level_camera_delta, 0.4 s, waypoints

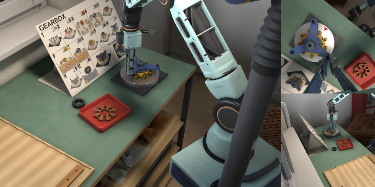R -14 814 1148, 0 100 -1, 31 0 -95, 8. Base. Camera 903, 2 63 77, 100 -4 0

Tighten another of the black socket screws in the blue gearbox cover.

R499500500500590501492 B500500500
